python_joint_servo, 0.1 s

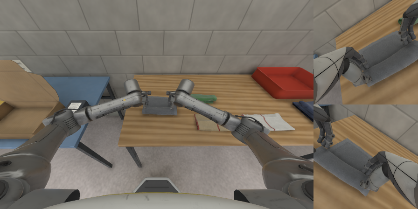R joints 41 35 -50 109 36 -83 65, 626 -101 70, -20 13 -97, 98 6 -19, 26, tips 15 29 134, 25 71 135, 6 71 135, -11 72 131. L joints 47 37 -58 108 38 -80 71, 629 80 69, -20 -13 -97, -98 6 19, 26, tips 15 -30 134, 24 -72 135, 6 -72 136, -11 -72 131. Torso joints 747. Base. Head 0 49. Camera 134 0 643, 66 0 -75, 0 -100 0
right.servo_j([0.723, 0.618, -0.875, 1.902, 0.626, -1.457, 1.130])
right.gripper.move(0.026)
right.move_thumb(0.015, 0.029, 0.134)
right.move_index(0.025, 0.071, 0.135)
right.move_middle(0.006, 0.071, 0.135)
right.move_ring(-0.011, 0.072, 0.131)
left.servo_j([0.818, 0.647, -1.009, 1.887, 0.660, -1.389, 1.240])
left.gripper.move(0.026)
left.move_thumb(0.015, -0.030, 0.134)
left.move_index(0.024, -0.072, 0.135)
left.move_middle(0.006, -0.072, 0.136)
left.move_ring(-0.011, -0.072, 0.131)
torso.move(0.747)
base.move(0.000, 0.000, 0.000)
head.move(0.001, 0.848)

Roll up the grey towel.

right.servo_j([0.654, 0.632, -0.903, 1.994, 0.448, -1.429, 1.191])
right.move_middle(0.006, 0.072, 0.135)
left.servo_j([0.751, 0.664, -1.036, 1.981, 0.470, -1.381, 1.314])
left.move_thumb(0.015, -0.029, 0.134)
left.move_index(0.025, -0.072, 0.136)
